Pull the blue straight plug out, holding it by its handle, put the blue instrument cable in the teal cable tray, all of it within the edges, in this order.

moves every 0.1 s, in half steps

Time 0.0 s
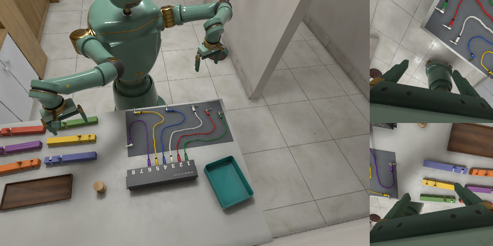C557 R401690364500600499416500446110e440662419 L545692461500600501416500445110e564653529

R498498501500500500460 L498498501500500500460
R503496495497498503460 L501498496497500499460
R510494486492494507460 L503496484495500497460
R520492477484490514460 L509494465490502495460
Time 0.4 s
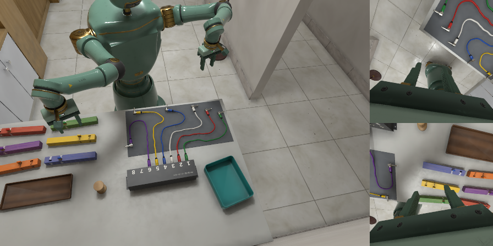C557 R403689361497600495418495444048e440664419 L545691459501600498416500445036e564653528

R526488464477486520463 L514490447485504492478
R528486459475484521500 L518486428480504490500
R530484456474482523500 L521484413475504487500
R530484456474482523500 L523482406471504484500
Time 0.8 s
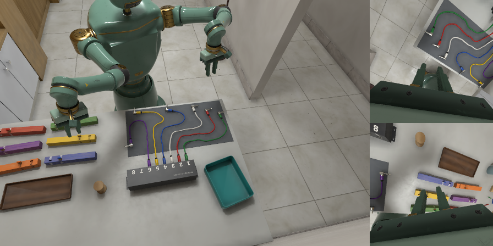C557 R409686353482595476428471437025e443673421 L550689443508598483415498448028e563655520

R531482456474482522500 L525480405471504484500
R531482456472482522500 L523480406471506484500
R532482458472482524500 L522480404470506485500
R532482458474484523500 L522478404470504485500
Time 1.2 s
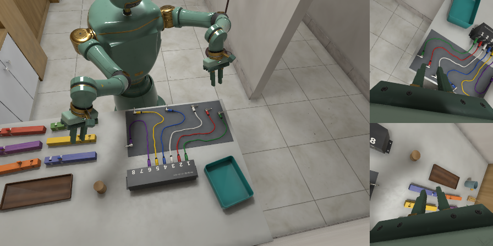C557 R416682343471585456443447437025e443683421 L555685422517592464413498452028e560658510

R532480458474484522500e483548493 L523478406470504485500
R530480456472482522500e480548492 L523478406470506485500
R530480456472482522500e484542495 L522478404470506485500
R532478458474482522500 L523476406471504484500
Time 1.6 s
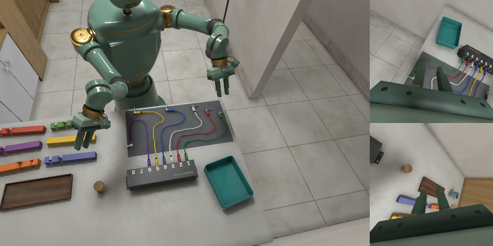C557 R423678334464569437461427444025e440692420 L561681402525581447411498455028e555662500

R535478459474482523500 L523476406471504484500
R533478459472482524500 L521476406470504485500
R532476458472482522500 L523476406470504485500
R532478458472482522500 L521476413471504484500
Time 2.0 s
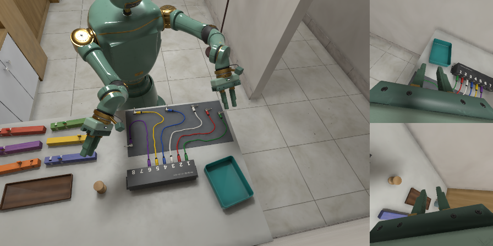C557 R431674325463549421481413455025e438697420 L566677383530566432409499458028e547664490

R533476459472482522500 L517478425474504486500
R535476461472482524500 L512482441479504488500
R535474461472482524500 L510486461485502492500
R535476459474482522500 L506490479
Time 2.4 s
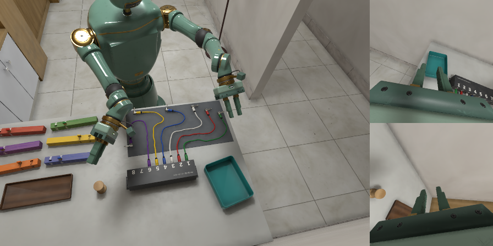C557 R439669316468526409502404472025e434701418 L568674372533556424408500460028e539664482

R535474461472482522500 L502494493495500497500
R536474463472482524500 L499496498
R536474463472482524500
R536474463472482522500
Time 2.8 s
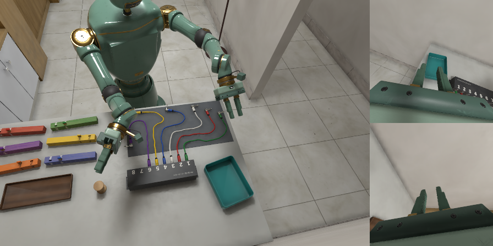C557 R447664308477503403520402492025e430702416 L569674371533554423408500460028e538664482

R536474463472482522500
R536474463472482524500
R536472463472482524500
R538472464472482524500
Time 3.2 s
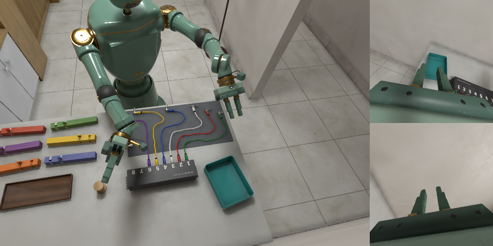C557 R456660300490481402536408515025e426698412 L569674371533554423408500460028e538664482

R539474466472482524500
R532478470477484520500
R524482477482488515500
R513486487489492510500
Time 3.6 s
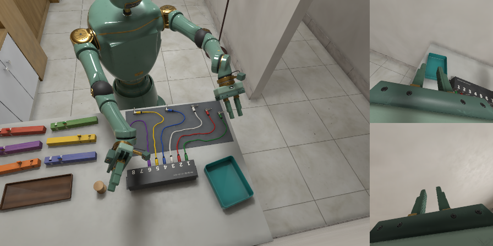C557 R463656294503465406546417532025e424686408 L569674371533554423408500460028e538664482

hold
R499494498
hold
hold
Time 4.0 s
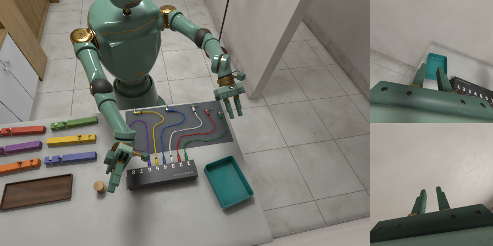C557 R463656294505465407547418533025e424682408 L568674371533554423408500460028e538664482

hold
hold
R499496503
L499496504
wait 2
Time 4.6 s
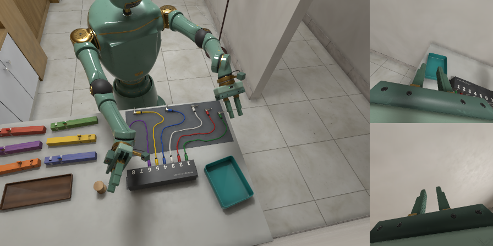C557 R463655294505465407547418533025e424683408 L569674371533554423408500460028e538664482

hold
R501494502499500503500
R510486505498498511500
R528472507496494525500
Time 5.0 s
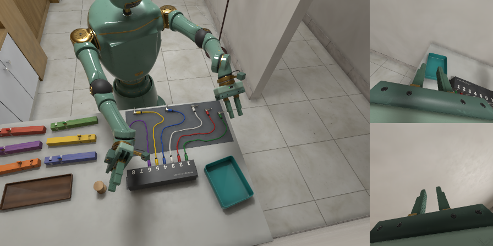C557 R465654294508464407551421535025e424683408 L569674371533554423408500460028e538664482

R548460511491488543500
R567448517485486562500e492472496
R581442528480484578500e487468492
R591446539472480592500e485468492
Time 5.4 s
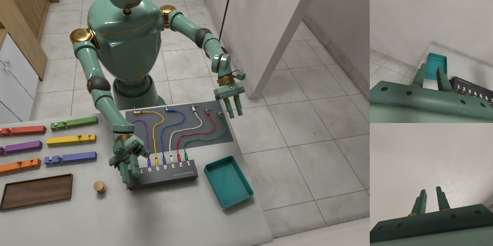C557 R480643299534463414577458548025e423678407 L568674371533554423408500460028e538664482

R600456553463476603500e485468492
R600470564454474613500e483464493
R593490574443472618500e480464492
R577514578437468618500e477462495
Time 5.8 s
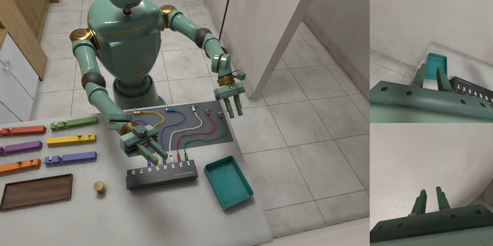C557 R500639312572480434567543560025e420671406 L569674371533554423408500460028e538664482

R559532581433464615500e475460494
R537550578431460610500e475462496
R514562571435456600500e476466498
R492566564440454590500e478468499
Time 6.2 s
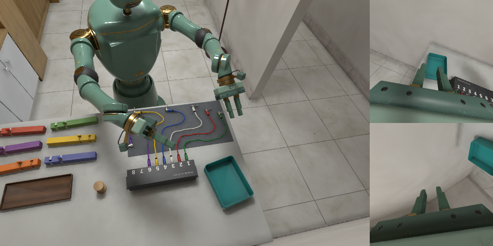C557 R506651327589517458498594533025e415663405 L568674371533554423408500460028e538664482

R477564556448454579500e482472498
R469556546457456565500e485476501
R468550536467462553500e490480501
R470536525475472538500e490484501 Le502496499
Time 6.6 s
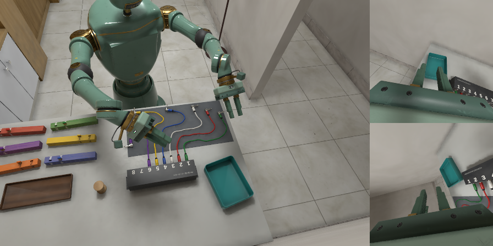C557 R500663335585546473452588497025e411658405 L568674371533554423408500461028e538665482

R478522516485482524500
hold
R496504506499496504500
hold
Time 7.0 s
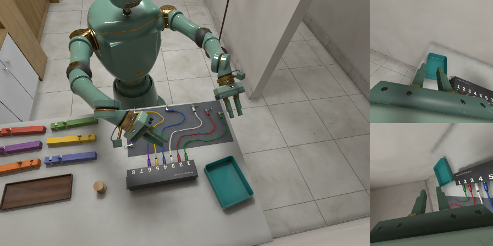C557 R498664336583550475446584490025e410657405 L568674371533554423408500460028e538664482

hold
hold
R499496503
R501500502 L500500500
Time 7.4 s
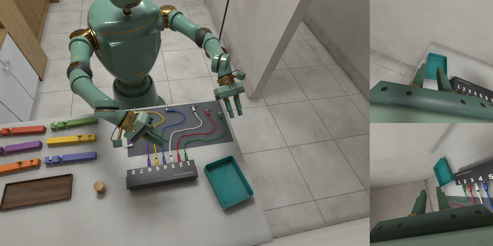C557 R499665336583551476446583490025e411657405 L569674371533554423408500460028e538664482

R500510500e496516493 L500510500e501516496
R499524498e491536486 L500522500e508538493
R501538497e489552479 L501538497503500501500e516554490
R501548497503500501500e485564473 L503548497e522566490
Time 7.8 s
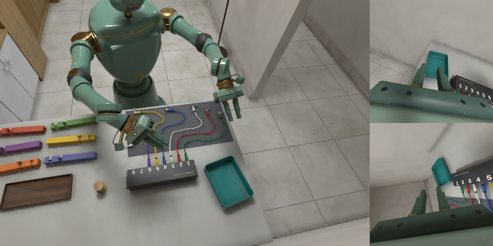C557 R499671336582551476445583490025e409664402 L569680371533555423408500461028e540671481

R501554497e482574472 L502554499e527578493
R500552500e482574472 L503552501e527578493
R501548502e485570475 L500548500e523572492
R498542501e486562477 L500544500e520566491
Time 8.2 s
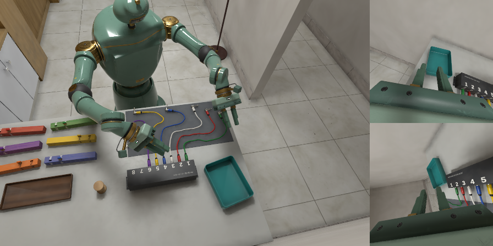C557 R499683335582551476445583491025e406679396 L569692370533555423408500461028e545687479

R498538501e489556479 L498540501e520562491
R501538502500500500500e491556480 L500538500e520560491
R501542502e491560480 L501540502e518562490
R501540502e494556481 L501540502e518562490
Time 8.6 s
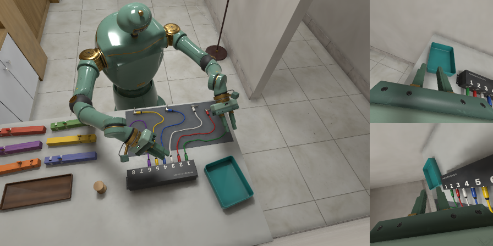C557 R499692335582552476445583491025e403692392 L569701370533555423408500461028e549700477

R499538503e494554481 L499538503e516560490
R499534503e494552481 L499534503e515556489
R499538503e494554481 L498538501e515560489
R498538501e496556480 L500538500e515560487
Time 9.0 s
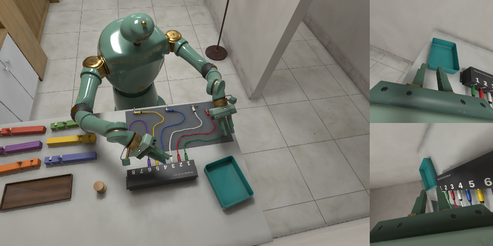C557 R499700335582552476445583491025e402703388 L569710370533555423408500461028e553713475

R499538503e496556480 L501540502e515562487
R499536504e496556482 L499536504e513564487
R499534503e496556482 L499536504e510562486
R497530503e498552482 L497530503e509558484
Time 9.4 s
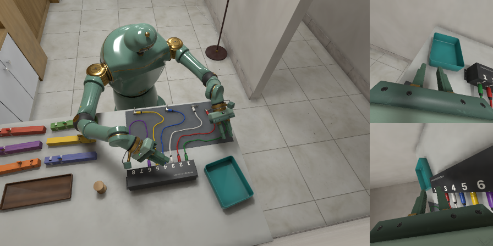C557 R499708335582551476445583491025e401715384 L569718371533555423408500461028e556726472

R497522505e498548482 L497520503497500499500e508554480
R497510505497500499500e500534487 L497508503e501538485
R498498501500500500500 L498498501500500500500e500500500
hold
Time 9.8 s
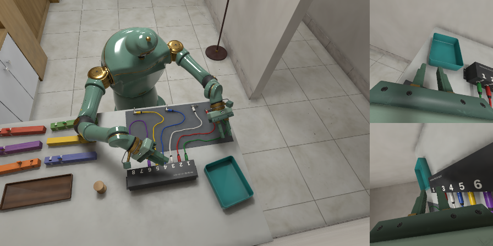C557 R498709336582551476445583491025e401719382 L568719371533555423408500461028e556731470

R502506499 L505520496
hold
R498500501 L498500501
hold
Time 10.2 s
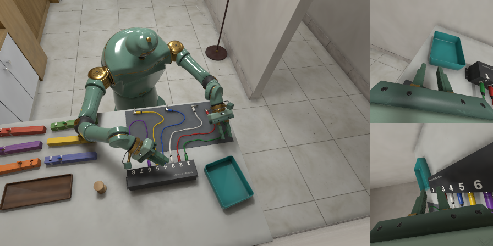C557 R499710336582551476445583491025e401720382 L569719371533555423408500461028e557732471

R500500500e492488501
Re482468502
Re476456504
Re477454506
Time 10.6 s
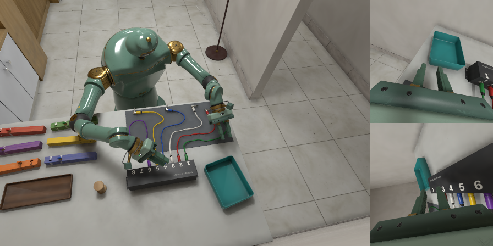C557 R499710336582551475445583491025e398714382 L568719371533555423408500461028e557732471

Re483456506
Re482454510
Re487454511
Re487456513
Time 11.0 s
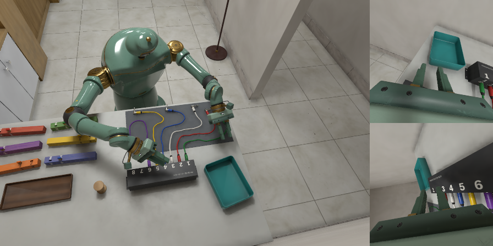C557 R499710336582551476445583491025e394704384 L568719371533555423408500461028e557732471

R498500501e493460511
Re496460512
Re498454513
Re501458515 Le500498500
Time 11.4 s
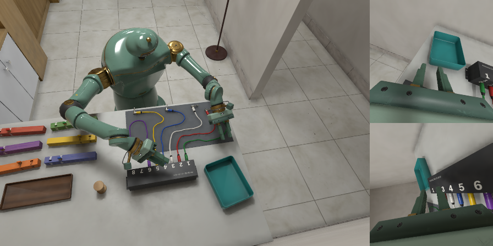C557 R499710336582551476445583491025e393695387 L569719371533555423408500461028e557732471

hold
R498498501
hold
hold
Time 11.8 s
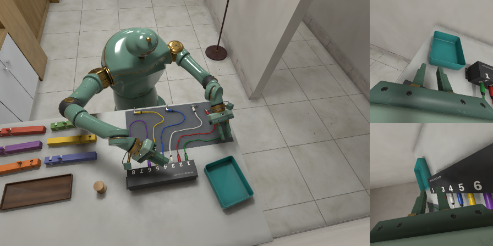C557 R499710336582552476445583491025e393693388 L569719371533555423408500461028e557732471

hold
Le506492504
L498498501e518476515
Le527460523
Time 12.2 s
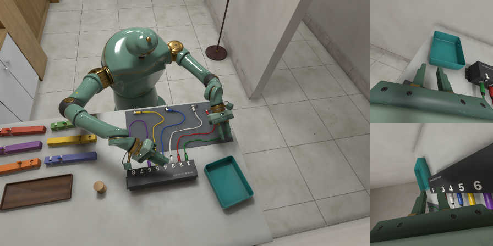C557 R499710336582552476445583491025e393693388 L568719371533555423408500461028e558730472

Le527452525
Le525450525
L498498501e520450523
Le516448522
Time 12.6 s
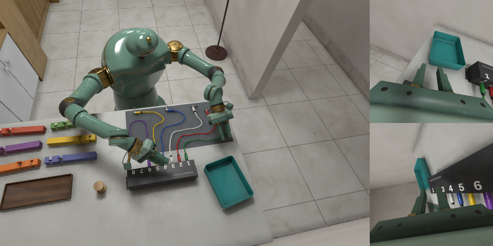C557 R499710336582552476445583491025e393693388 L569719371533555423408500460028e563720477

L499498503e511446521
Le508450518
hold
hold
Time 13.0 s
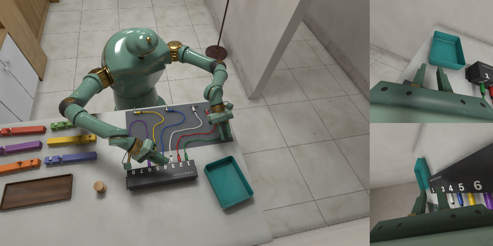C557 R499710336582552476445583491025e393693388 L569719371533555423408500460028e565711481

hold
hold
hold
R499502504498500507500 L503502495
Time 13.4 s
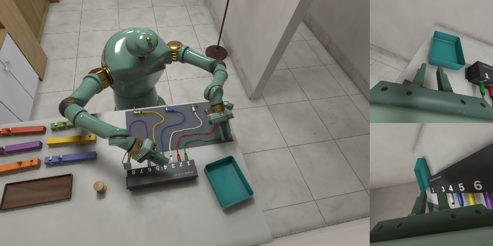C557 R499710336582552476445583491025e393693388 L569719371533555423408500461028e565711481

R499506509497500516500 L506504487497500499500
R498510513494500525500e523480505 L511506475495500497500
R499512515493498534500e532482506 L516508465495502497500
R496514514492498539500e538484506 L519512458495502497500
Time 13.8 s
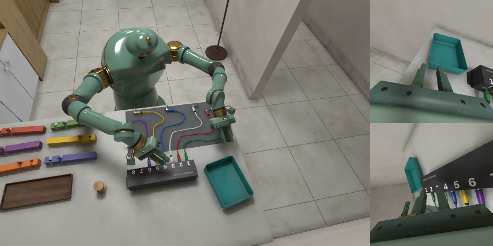C557 R498713338570566474429570487025e397689389 L572721365533552421408500461028e563712477

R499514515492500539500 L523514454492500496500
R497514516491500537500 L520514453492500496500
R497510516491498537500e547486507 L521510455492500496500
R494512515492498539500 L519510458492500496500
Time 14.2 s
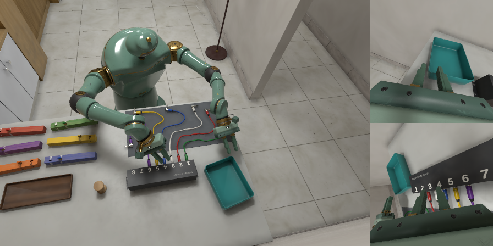C557 R498716341550581469414547483025e406686391 L577724355534548419408500461028e557714470

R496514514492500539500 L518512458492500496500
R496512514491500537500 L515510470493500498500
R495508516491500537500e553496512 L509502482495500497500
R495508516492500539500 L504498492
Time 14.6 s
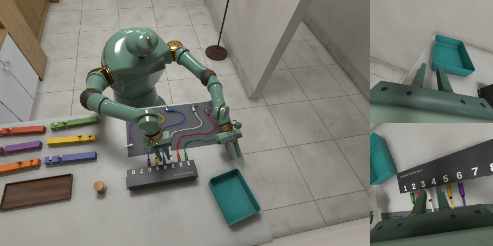C557 R497718344527589464404521481025e417683394 L579726349535544417408500462028e551715465

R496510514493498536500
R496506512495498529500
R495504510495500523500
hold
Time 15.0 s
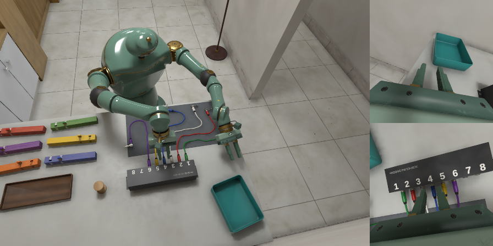C557 R496720345509591460402501480025e426683397 L579726349535544417408500461028e550715465

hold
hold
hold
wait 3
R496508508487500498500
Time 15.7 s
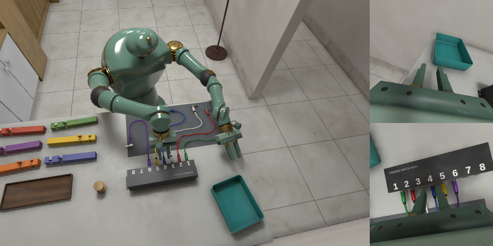C557 R496720345509591460402501480025e427683397 L579726349535544417408500461028e550715465

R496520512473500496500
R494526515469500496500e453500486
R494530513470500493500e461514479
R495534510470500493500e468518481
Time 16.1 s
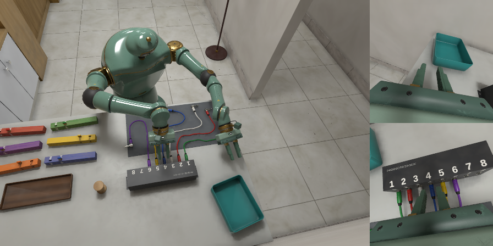C557 R495726348511581442402500480025e418682395 L579726349535544417408500461028e550715465

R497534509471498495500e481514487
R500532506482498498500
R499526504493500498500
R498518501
